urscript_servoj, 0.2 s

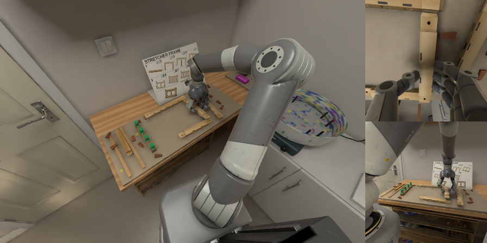R joints 58 37 55 102 -59 75 64, 557 -172 61, -6 -6 -100, 28 -96 4, 28, tips 0 -26 175, 30 25 178, 0 25 178, -30 25 178. Torso joints 708. Camera 11 130 692, 59 -22 -78, -35 -94 0
servoj([1.0133, 0.6486, 0.9608, 1.7855, -1.0323, 1.3098, 1.1241])
rq_move(208)
set_thumb([0.000, -0.026, 0.175])
set_index([0.030, 0.025, 0.178])
set_middle([0.000, 0.025, 0.178])
set_ring([-0.030, 0.025, 0.178])
set_torso([0.708])

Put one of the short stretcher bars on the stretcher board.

servoj([1.0060, 0.6564, 0.9546, 1.7845, -1.0358, 1.3028, 1.1319])
rq_move(233)
set_thumb([0.000, -0.004, 0.167])
set_index([0.030, 0.013, 0.175])
set_middle([0.000, 0.012, 0.174])
set_ring([-0.030, 0.012, 0.174])
